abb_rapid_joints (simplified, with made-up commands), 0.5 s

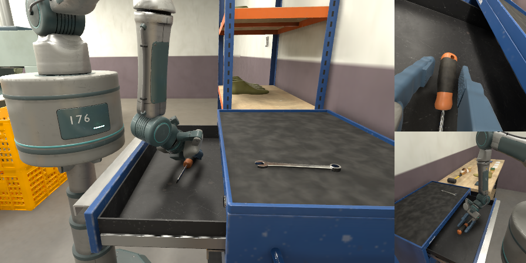R joints -11 72 116 92 55 -23, 363 270 881, -21 79 -58, 90 38 20, 48. Torso joints 385. Camera 906 -214 1194, -71 63 -31, 67 74 -1
MoveAbsJ [-10.9,71.5,115.9,91.5,54.6,-23.4], v10, fine, tool0;
g_MoveTo 48.4;
Set_torso [385.0];

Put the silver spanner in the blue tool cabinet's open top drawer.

MoveAbsJ [-10.8,67.6,117.6,88.8,54.6,-18.1], v40, fine, tool0;
